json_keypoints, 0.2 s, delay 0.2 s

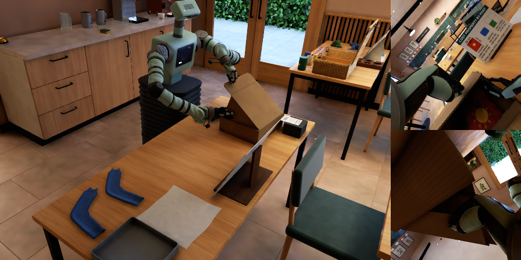R 588 -184 145, 99 11 10, -11 99 0, 1, tips 11 31 104, 16 45 105, 3 45 106. L 523 -111 299, 19 -5 -98, -94 26 -20, 0, tips 11 -38 102, 19 -41 105, 3 -42 105. Base. Camera 1295 -1673 968, -47 73 -50, 83 56 2
{"right": {"points": [468.9, -196.3, 132.5, 588.7, -194.3, 144.9, 586.5, -173.0, 144.9], "thumb": [11.4, 30.8, 103.6], "index": [16.1, 44.5, 104.7], "middle": [2.6, 45.0, 106.3]}, "left": {"points": [499.4, -104.7, 416.2, 513.3, -108.2, 296.7, 532.2, -113.4, 300.7], "thumb": [10.7, -37.6, 101.9], "index": [19.2, -41.0, 105.2], "middle": [3.1, -42.5, 105.4]}, "base": [0.0, 0.0, 0.000]}

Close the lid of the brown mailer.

{"right": {"points": [468.9, -196.1, 132.5, 589.5, -201.3, 145.0, 585.7, -165.6, 145.1], "thumb": [12.4, 24.5, 104.6], "index": [17.3, 52.3, 105.6], "middle": [2.8, 53.6, 105.2]}, "left": {"points": [499.4, -104.5, 416.3, 513.1, -108.0, 296.7, 532.4, -113.3, 300.8], "thumb": [10.9, -37.9, 101.7], "index": [18.7, -40.5, 105.3], "middle": [3.3, -41.8, 105.4]}, "base": [0.0, 0.1, 0.000]}
